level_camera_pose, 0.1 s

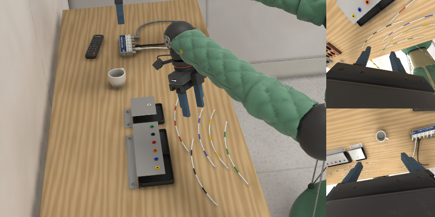R -179 802 1622, 0 100 0, -10 0 100, 110. L 41 911 1226, 14 97 -21, 63 8 78, 55. Camera 1101, -3 60 80, 100 5 0
R455701655500600500490500600110 L510728557514597479563508578055

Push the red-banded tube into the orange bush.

R455701656500600500490500600110 L507734564515595473575507566055
